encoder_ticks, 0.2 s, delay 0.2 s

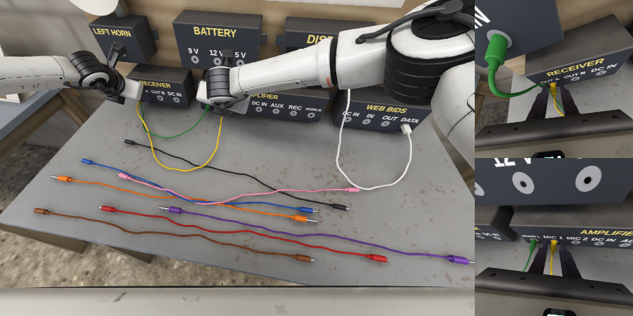R joints 98 -2 -121 70 -118 53 -74, 658 40 60, 66 4 -75, -17 -96 -21, 29. L joints 98 42 -121 76 -114 37 -142, 712 331 59, 66 5 -75, -17 -96 -21, 29. Torso joints 319. Base. Head 0 54. Camera 144 0 479, 59 0 -81, 0 -100 0
3163,2024,676,2849,706,2650,1211,29,3160,2530,676,2907,750,2468,438,29,319,0,0,2048,2047,2658

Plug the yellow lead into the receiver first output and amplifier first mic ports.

3203,2038,676,2928,706,2678,1257,29,3194,2575,674,2994,713,2500,477,29,320,-1,0,2049,2047,2658
